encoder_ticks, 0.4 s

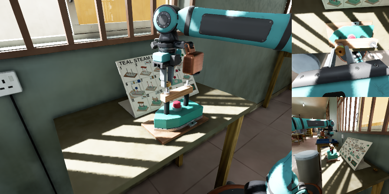R joints -38 -15 97 0 97 -160, 399 265 215, 0 0 -100, 32 -95 0, 29. Camera -101 584 448, 82 -37 -44, -43 -90 -5
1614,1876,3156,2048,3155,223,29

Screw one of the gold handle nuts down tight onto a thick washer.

1614,1873,3179,2048,3135,223,0
